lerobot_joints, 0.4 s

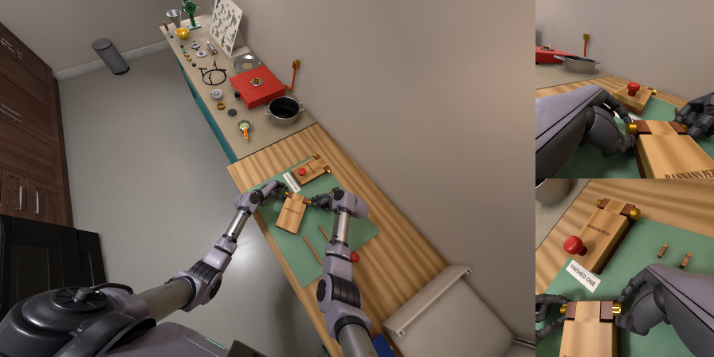R joints 26 -8 59 24 -74 36, 543 -66 900, -34 75 -57, 75 -15 -65, 8, tips 12 30 124, 22 60 125, 5 45 63, -12 43 56, -28 41 51. L joints 5 -6 78 51 -36 -10, 542 66 900, 21 -75 -63, -98 -14 -16, 8, tips 15 -30 124, 22 -62 125, 5 -45 63, -12 -43 55, -28 -41 51. Torso joints 708. Base. Camera 217 24 1720, 40 17 -90, 38 -92 0
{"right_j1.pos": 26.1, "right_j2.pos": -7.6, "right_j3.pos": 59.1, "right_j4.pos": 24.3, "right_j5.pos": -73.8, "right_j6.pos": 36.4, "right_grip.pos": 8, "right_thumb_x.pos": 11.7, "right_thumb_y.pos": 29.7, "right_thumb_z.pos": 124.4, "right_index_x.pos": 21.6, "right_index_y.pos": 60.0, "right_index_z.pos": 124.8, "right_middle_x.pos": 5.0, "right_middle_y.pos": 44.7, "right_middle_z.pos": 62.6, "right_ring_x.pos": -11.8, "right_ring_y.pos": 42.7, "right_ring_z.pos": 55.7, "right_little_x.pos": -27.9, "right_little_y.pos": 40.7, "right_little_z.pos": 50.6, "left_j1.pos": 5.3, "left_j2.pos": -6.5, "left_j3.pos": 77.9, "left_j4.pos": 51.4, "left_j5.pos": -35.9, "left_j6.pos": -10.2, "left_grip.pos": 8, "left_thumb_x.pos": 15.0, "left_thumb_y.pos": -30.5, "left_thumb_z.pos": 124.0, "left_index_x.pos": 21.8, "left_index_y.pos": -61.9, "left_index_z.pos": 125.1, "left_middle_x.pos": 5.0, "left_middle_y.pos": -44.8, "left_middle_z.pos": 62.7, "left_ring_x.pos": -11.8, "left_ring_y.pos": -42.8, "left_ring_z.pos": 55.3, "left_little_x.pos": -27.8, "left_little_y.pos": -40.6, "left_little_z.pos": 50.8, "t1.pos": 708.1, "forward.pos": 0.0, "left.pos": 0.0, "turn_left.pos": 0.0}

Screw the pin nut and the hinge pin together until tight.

{"right_j1.pos": 26.4, "right_j2.pos": -7.5, "right_j3.pos": 58.7, "right_j4.pos": 24.5, "right_j5.pos": -74.3, "right_j6.pos": 36.2, "right_grip.pos": 11, "right_thumb_x.pos": 11.8, "right_thumb_y.pos": 27.1, "right_thumb_z.pos": 124.6, "right_index_x.pos": 21.7, "right_index_y.pos": 62.5, "right_index_z.pos": 125.2, "right_middle_x.pos": 5.0, "right_middle_y.pos": 44.7, "right_middle_z.pos": 62.6, "right_ring_x.pos": -11.6, "right_ring_y.pos": 42.7, "right_ring_z.pos": 55.6, "right_little_x.pos": -27.7, "right_little_y.pos": 40.8, "right_little_z.pos": 50.5, "left_j1.pos": 5.3, "left_j2.pos": -6.4, "left_j3.pos": 78.0, "left_j4.pos": 51.5, "left_j5.pos": -35.9, "left_j6.pos": -10.3, "left_grip.pos": 12, "left_thumb_x.pos": 14.8, "left_thumb_y.pos": -28.2, "left_thumb_z.pos": 123.3, "left_index_x.pos": 21.9, "left_index_y.pos": -64.4, "left_index_z.pos": 125.4, "left_middle_x.pos": 5.0, "left_middle_y.pos": -44.3, "left_middle_z.pos": 63.3, "left_ring_x.pos": -11.6, "left_ring_y.pos": -42.0, "left_ring_z.pos": 55.8, "left_little_x.pos": -27.7, "left_little_y.pos": -40.7, "left_little_z.pos": 50.9, "t1.pos": 708.1, "forward.pos": 0.1, "left.pos": 0.1, "turn_left.pos": 0.0}
